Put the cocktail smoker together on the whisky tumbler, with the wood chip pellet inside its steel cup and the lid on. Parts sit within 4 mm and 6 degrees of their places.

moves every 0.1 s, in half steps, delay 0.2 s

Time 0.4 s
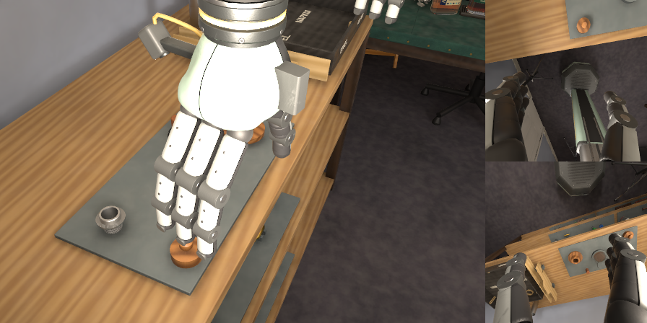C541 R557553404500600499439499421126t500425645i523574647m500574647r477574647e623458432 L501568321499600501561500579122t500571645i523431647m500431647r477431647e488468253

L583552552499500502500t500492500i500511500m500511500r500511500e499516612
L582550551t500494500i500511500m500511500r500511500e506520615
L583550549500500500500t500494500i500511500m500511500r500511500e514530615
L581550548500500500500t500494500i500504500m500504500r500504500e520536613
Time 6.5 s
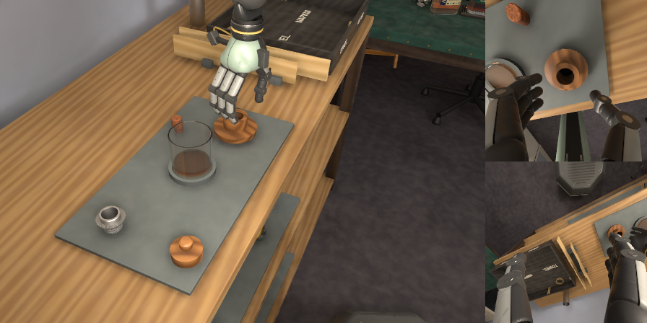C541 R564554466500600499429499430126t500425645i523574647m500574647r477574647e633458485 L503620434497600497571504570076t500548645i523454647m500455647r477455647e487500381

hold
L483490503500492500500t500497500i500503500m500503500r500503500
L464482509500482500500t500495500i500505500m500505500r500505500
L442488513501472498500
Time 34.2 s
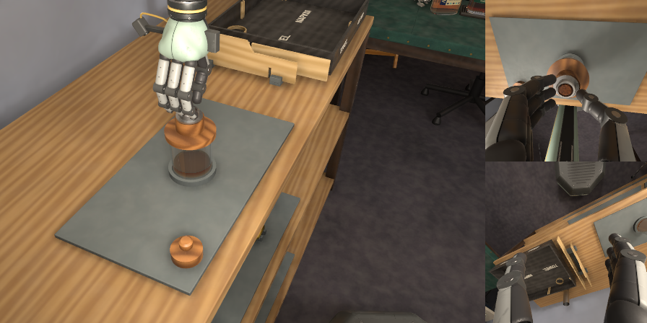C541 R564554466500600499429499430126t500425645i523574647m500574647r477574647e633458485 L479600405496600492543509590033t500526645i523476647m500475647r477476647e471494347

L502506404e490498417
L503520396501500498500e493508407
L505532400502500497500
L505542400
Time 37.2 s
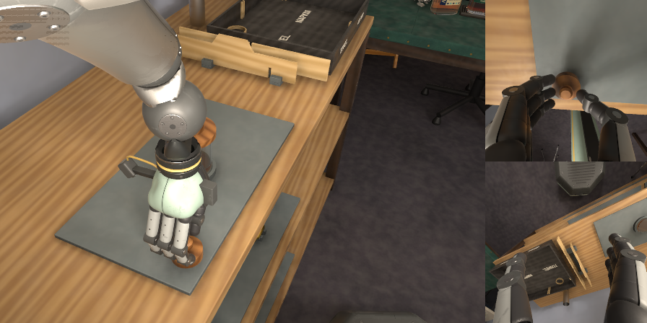C541 R563554466500600499429499430126t500425645i523574647m500574647r477574647e632458485 L480631355499600497543503590032t500525644i523475647m500476647r477475647e473511300

hold
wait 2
Lt500497500i500503500m500503500r500503500
Lt500495500i500505500m500505500r500507500
Li500505500r500505500
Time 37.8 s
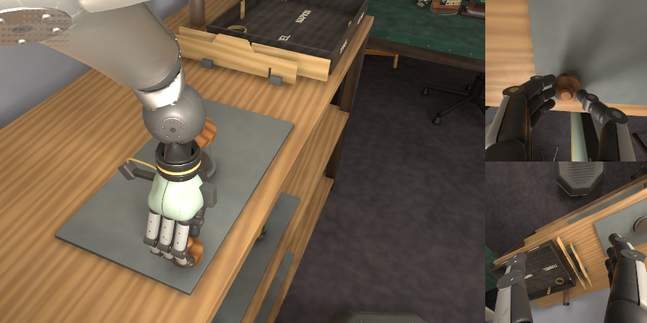C541 R563554466500600499429499430126t500425645i523574647m500574647r477574647e632458485 L480632355499600497543503590033t500526645i523475647m500476647r477475647e473511300

Lt500495500i500505500m500505500r500505500
Lt500496500i500505500m500505500r500505500
Lt500496500i500505500m500505500
Li500501500m500501500r500501500
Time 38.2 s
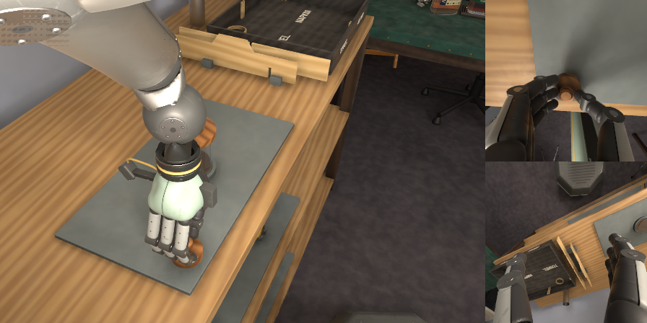C541 R563554466500600499429499430126t500425645i523574647m500574647r477574647e632458485 L480632355499600497543503590022t500521645i523481647m500481647r477481647e473511300

Lt500495498i500502499m500503499r500501499
Lt500491497i500503499m500504498r500503499
Lm500505498
Lt500492497i500503499m500507498r500504499
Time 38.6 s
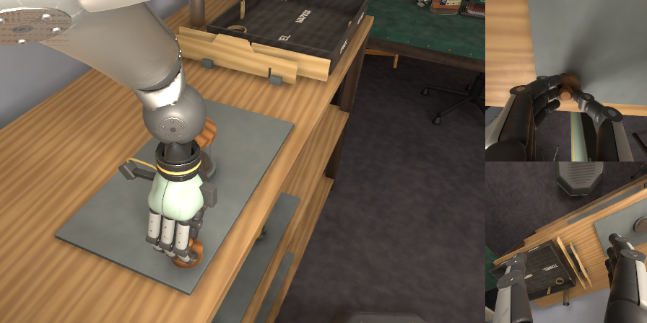C541 R563554466500600499429499430126t500425645i523574647m500574647r477574647e632458485 L480632355499600497543503590019t500519645i523484646m500482647r477484646e473511300

Lt500493498i500503499m500509498
hold
hold
L502482504m500510497r500501500
L502460511t500494498
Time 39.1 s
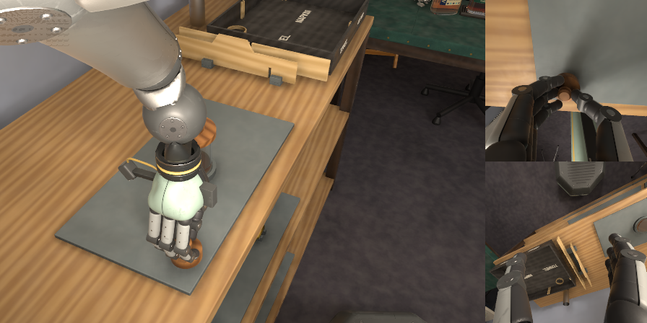C541 R563554466500600499429499430126t500425645i523574647m500574647r477574647e632458485 L480631355499600497543503590017t500516644i523488645m500481647r477488645e473511300

L501438533499500502500t500495498m500509497
L501422554t500496499m500508498
L500416569497500500500i500499501r500499501
L501418574e482464566
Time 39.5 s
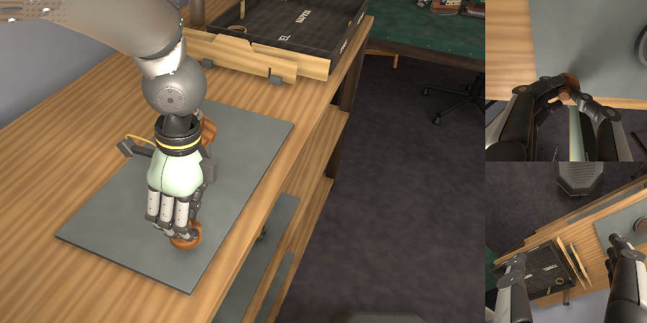C541 R563553466500600499429499430126t500425645i523574647m500574647r477574647e632458485 L480622360498600497543503590017t500516644i523488645m500481647r477489645e473508301

L502420577497500500500t500497499
L500426579m500506498r500499500
L500432583497500500500t500498499i500499500e493460586
L499438588r500499500e499448598
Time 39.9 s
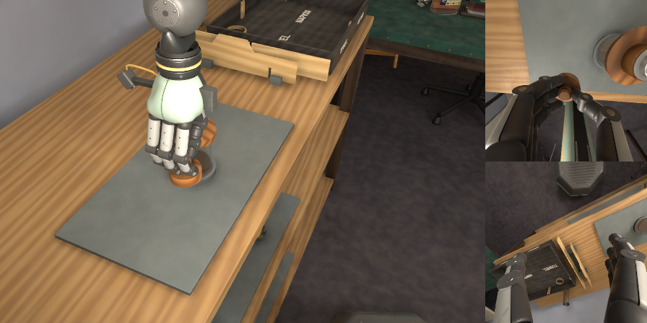C541 R563554466500600499429499430126t500425645i523574647m500574647r477574647e632458485 L480606374498600496543505590018t500517645i523487646m500481647r477488646e470501313

L501454592497500500500e506446602
L501468592m500507498e511462599
L499490573499500502500t500496499e510486576
L500506549t500495499i500501500r500501500
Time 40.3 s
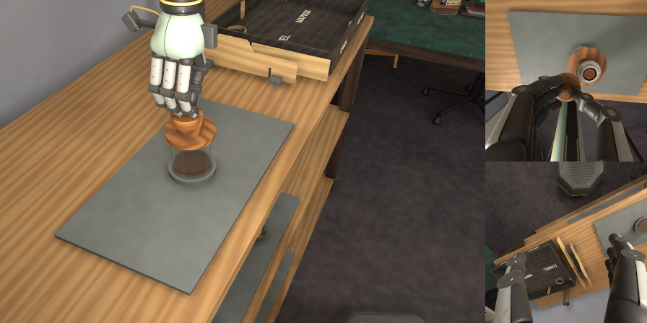C541 R563553466500600499429499430126t500425645i523574647m500574647r477574647e632458485 L479592396498600494543507590018t500518645i523487646m500482647r477487646e469491332

L500508520
Lm500507498
Lm500506498
Lt500497499r500499500
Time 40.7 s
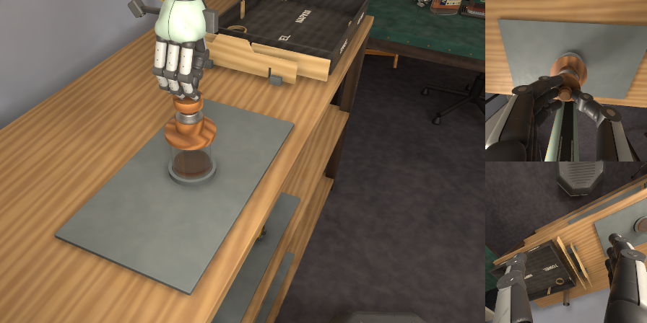C541 R564554467500600499429499430126t500425645i523574647m500574647r477574647e632458485 L479593405497600493543507590018t500517645i523487646m500482647r477488646e471489344

Lt500498499i500499500
Lm500505498
L502502501t500499499i500498500r500499500
L502508504503500500500t500498499i500499500
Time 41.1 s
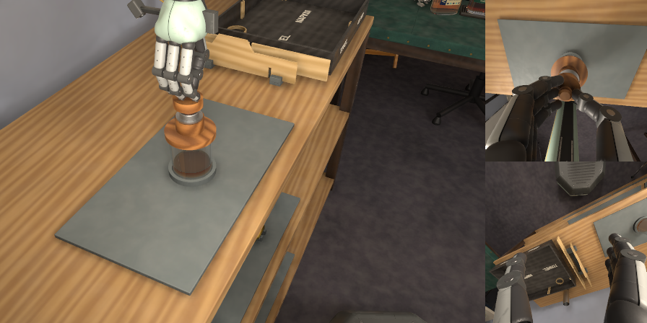C541 R564553466500600499429499430126t500425645i523574647m500574647r477574647e632458485 L479593405497600493543507590018t500517645i523487646m500482647r477487646e471489344

L502510501t500496499m500506498
L501510498503500500500t500493498i500502500m500507498r500502500
L501512498t500492497r500502499
L503514500m500508498
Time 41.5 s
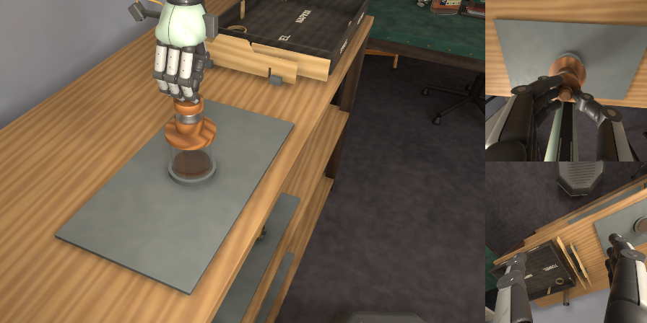C541 R564554466500600499429499430126t500425645i523574647m500574647r477574647e632458485 L479595406498600495543506590018t500518645i523486646m500482647r477486646e471490344

L503514500t500494498m500507498
L501512498t500495499
L501506498t500496499m500507498r500499501
hold
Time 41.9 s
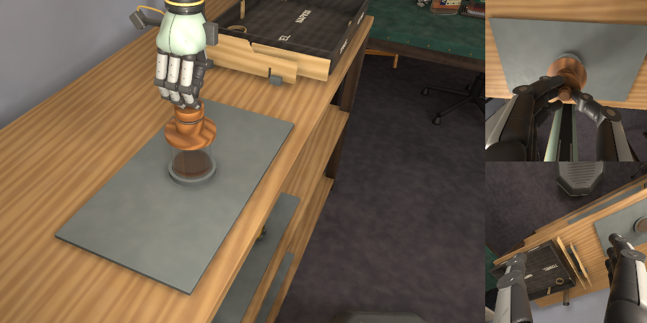C541 R564554466500600499429499430126t500425645i523574647m500574647r477574647e632458485 L479598406498600495543505590018t500517644i523488646m500482647r477489645e471492344

Lt500497499i500499500
Lm500506498
Lt500498499r500499500
Lt500499500m500503499
Lt500499500i500501500m500500501r500501500
Lt500501500i500501500m500499500r500499500
Li500499500m500499500
Lt500501500i500498500m500499499r500498500
L501500498t500502500m500499500r500498500
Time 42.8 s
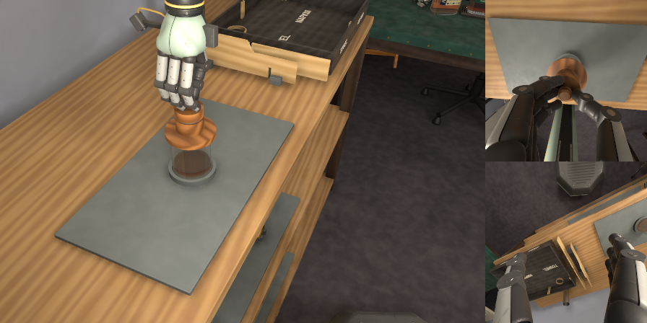C541 R564554466500600499429499430126t500425645i523574647m500574647r477574647e632458485 L479599406498600495543505590021t500518645i523487646m500480647r477486646e471493345

Lt500506500i500494500m500495500r500494500
Lt500509500i500491501m500495500r500492501
Lt500510500m500497500r500492501
Lm500500499
Lt500502500i500497500r500497500
Lt500498500
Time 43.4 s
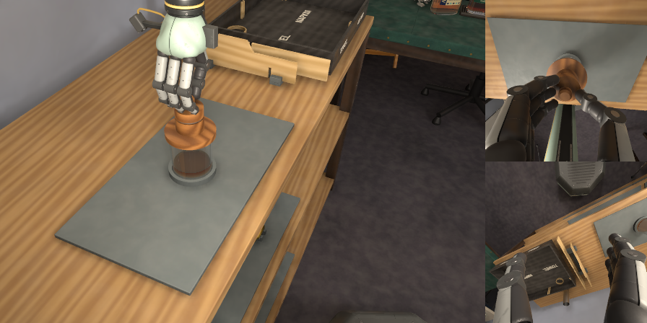C541 R564554466500600499429499430126t500425645i523574647m500574647r477574647e632458485 L479599406498600495543505590032t500525645i523479646m500476647r477479647e471493345

hold
hold
L501486498t500503500i500495500m500495500r500495500
L504470498t500508500i500492500m500492500r500492500
L510450497t500511500i500489500m500489500r500489500
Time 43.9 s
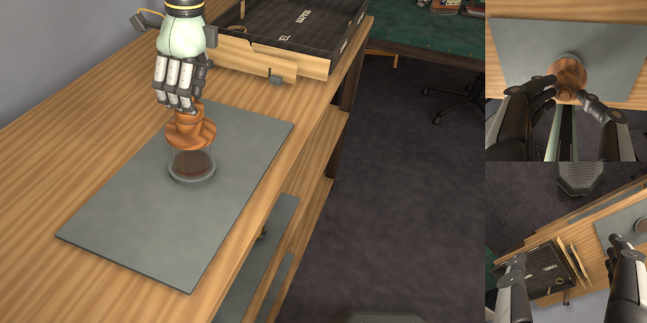C541 R564554466500600499429499430126t500425645i523574647m500574647r477574647e632458485 L479599406498600495543505590031t500526645i523477647m500477646r477477647e471493345

L516434494t500512500i500488500m500488500r500488500e507454497
L532432486t500513500i500488500m500488500r500488500e509442494
L502498501t500510500i500490500m500490500r500491500
Lt500507500i500494500r500494500
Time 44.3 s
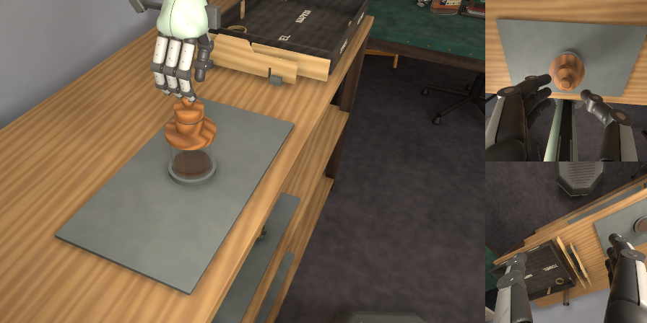C541 R563554466500600499429499430126t500425645i523574647m500574647r477574647e633458485 L480590405498600495543505590050t500534645i523467647m500467647r477467647e471488343

L503498500
hold
hold
L503498500
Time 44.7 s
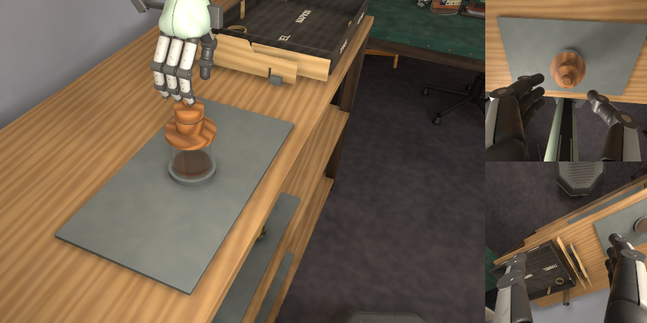C541 R564553466500600499429499430126t500425645i523574647m500574647r477574647e633458485 L481590405498600495543505590068t500544645i523458647m500458647r477458647e471488343

Le499510502
hold
Le499516502
R501500498
hold
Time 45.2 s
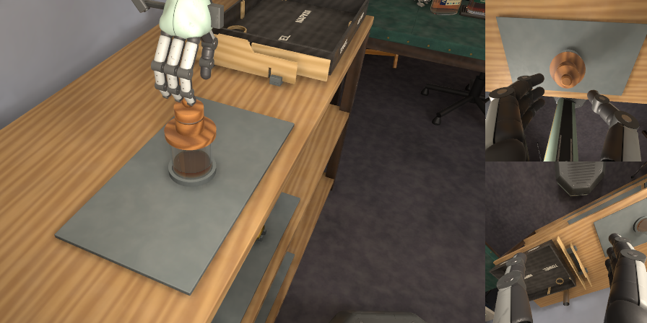C541 R564553466500600499429499430126t500425645i523574647m500574647r477574647e632458485 L481590405498600495543505590069t500544645i523457647m500457647r477457647e471489342

hold
hold
L509498487e501490498
L516498470e500480486
L528498446e497486466
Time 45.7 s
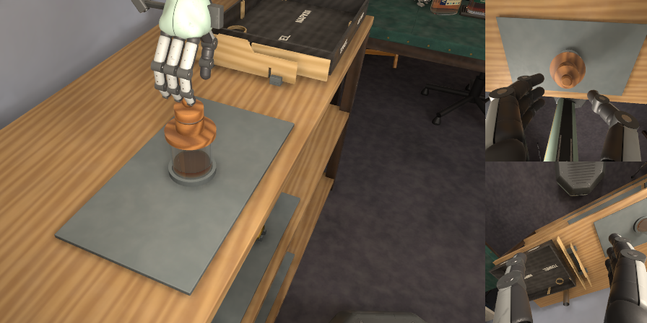C541 R563554466500600499429499430126t500425645i523574647m500574647r477574647e632458485 L481590405498600495543505590069t500544645i523457647m500457647r477457647e470490342

L538498429
L541498421
L541498421
L533498440
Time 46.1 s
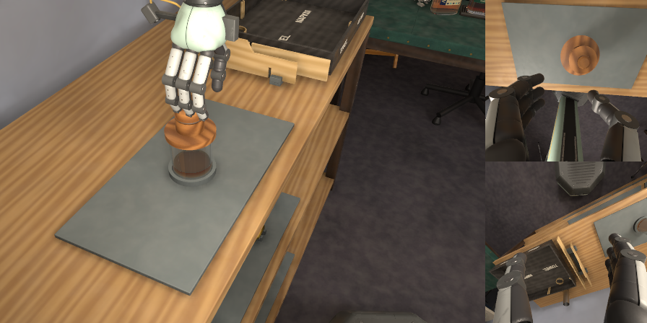C541 R564554466500600499429499430126t500425645i523574647m500574647r477574647e633458485 L487590392497600496543505590069t500544645i523457647m500457647r477457647e470487334

L521498463
L512498484
hold
hold
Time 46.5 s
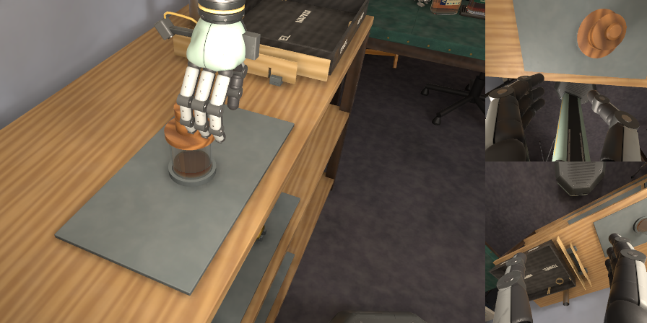C541 R563554466500600499429499430126t500425645i523574647m500574647r477574647e632458485 L493590381498600496543505590069t500544645i523457647m500457647r477457647e469489323

hold
hold
hold
hold
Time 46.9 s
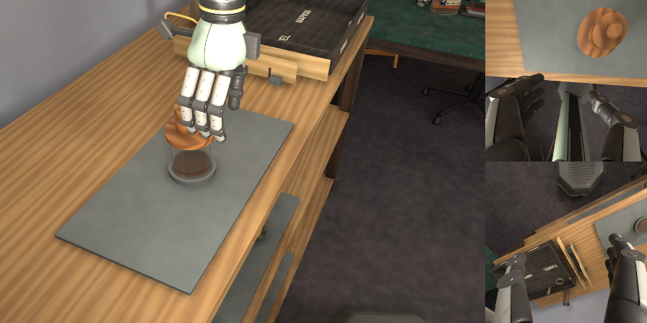C541 R563554466500600499429499430126t500425645i523574647m500574647r477574647e632458485 L493590381498600495543505590069t500544645i523457647m500457647r477457647e469489323

L501498498
hold
hold
hold
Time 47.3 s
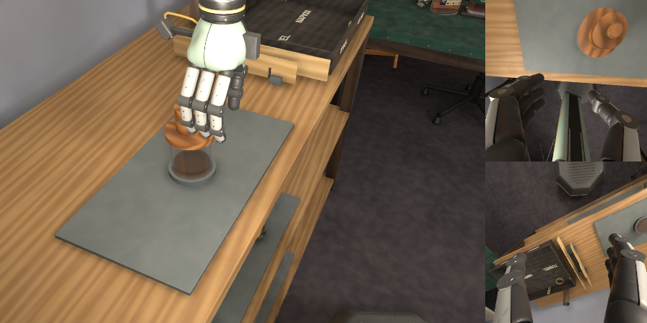C541 R563554466500600499429499430126t500425645i523574647m500574647r477574647e632458485 L493590381498600495543505590069t500544645i523457647m500457647r477457647e469489323

hold
hold
hold
hold
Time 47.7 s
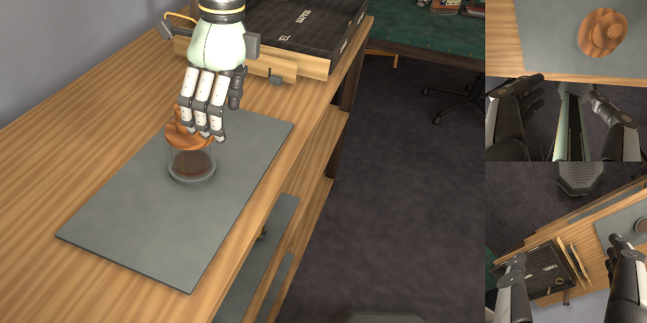C541 R563554466500600499429499430126t500425645i523574647m500574647r477574647e632458485 L493590381498600495543505590069t500544645i523457647m500457647r477457647e469489323

done
